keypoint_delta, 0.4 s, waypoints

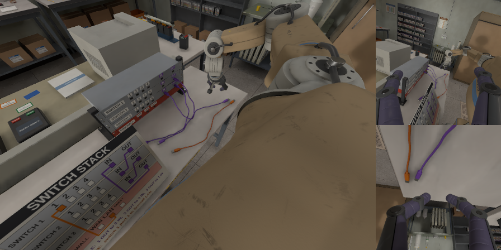R 168 504 595, 26 87 42, -85 0 52, 27, tips 0 -22 146, 0 22 146. L -347 89 -15, 47 7 88, 85 -30 -44, 126, tips 0 75 146, 0 -74 147. Base. Head -50 56. Camera 1414, 0 83 56, 100 0 0

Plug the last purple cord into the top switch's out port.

R539561510526500443551501481i500500500 L500500500500500500500500500 B500500500
